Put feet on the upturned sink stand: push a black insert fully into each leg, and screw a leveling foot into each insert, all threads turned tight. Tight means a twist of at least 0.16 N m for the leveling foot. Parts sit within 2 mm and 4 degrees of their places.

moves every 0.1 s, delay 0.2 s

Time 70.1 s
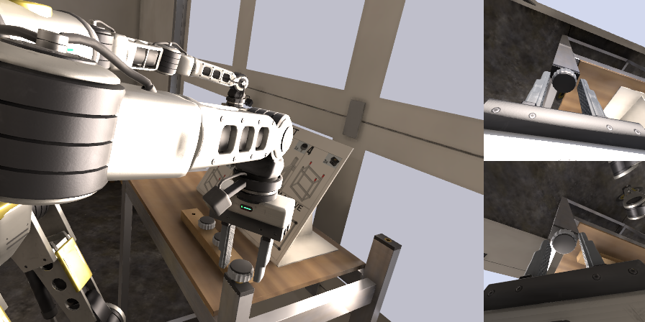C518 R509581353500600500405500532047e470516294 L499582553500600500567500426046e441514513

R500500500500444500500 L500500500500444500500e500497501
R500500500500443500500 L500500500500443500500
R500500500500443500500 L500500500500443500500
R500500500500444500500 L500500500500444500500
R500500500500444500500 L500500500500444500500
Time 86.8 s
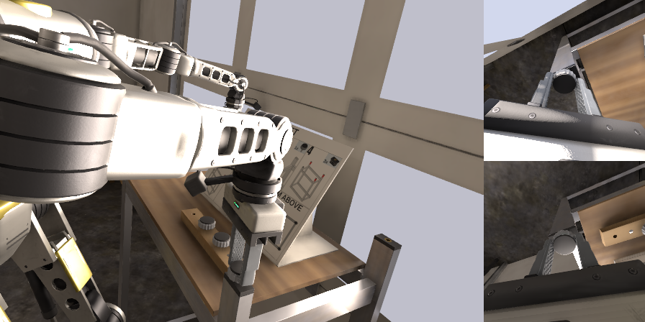C518 R509582353499600500472500596037e470516294 L499582553500600500477500403037e441514513

R501500500500555499500 L500500499499555500500
R501500500500555500500 L500500499499555500500
R501500500500555499500 L500500499500555500500
R501500500500556499500 L500500499500555500500
R501500500500553500490e500500500 L500500499500552501500
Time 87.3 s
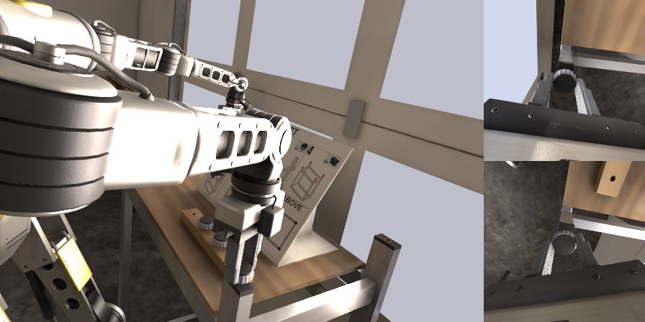C518 R509582353500600500566500575037e469518294 L499583553500600500405500468037e440515513

R501500500500535500490 L500500500500534501500
R500500500500514500490 L500500501500514500500
R500500500500504500490
hold
hold
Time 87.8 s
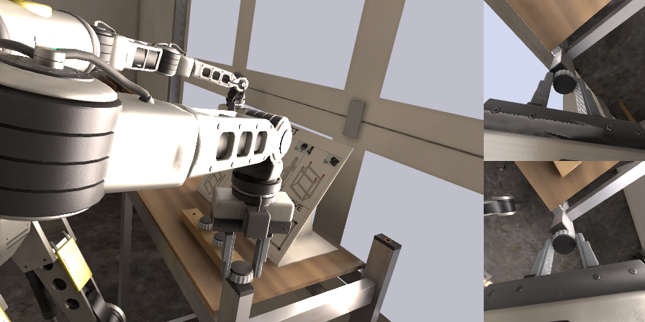C518 R509582353500600500599500516037e469519294 L499583553500600500407500536037e441515513

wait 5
R500500500500502500521 L500500501500501500521
hold
hold
hold
R500495500 L500495500
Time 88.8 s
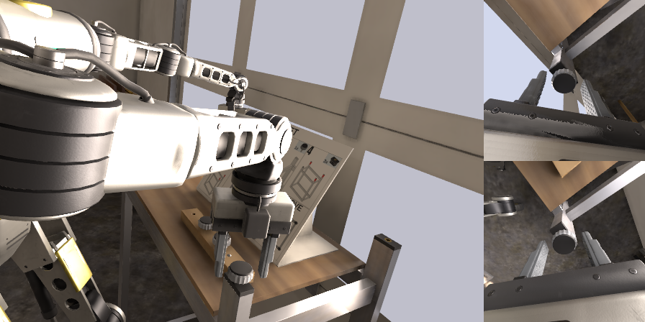C518 R509582353500600500599500515058e469519294 L499582553500600500407500536058e441515513

R500485500 L499487500
R494479494500496500500 L496482494500496500500
R484480485501489500500 L491485483500491500500
R473485475501480500500 L485491471500485500500
R464490468500472500500 L479496460500480500500
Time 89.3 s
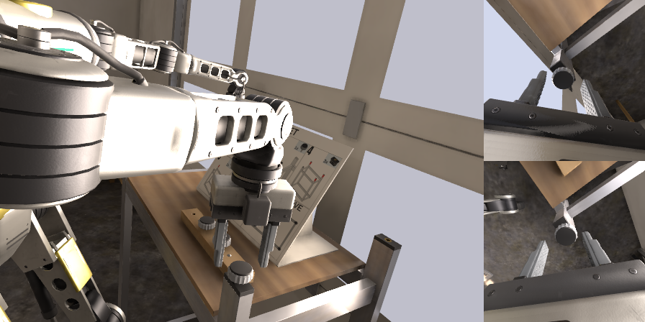C518 R506575350500600500598500522058e467515290 L498577550500600500405500531058e435513515

R458494466500467500500 L476499453500476500500
R455494467500464500500 L475502451499474500500
R455494468500464500500 L476503450499474500500
R456494467499466501500 L478504450499473500500
R461496470499472501500 L480505449499472500497
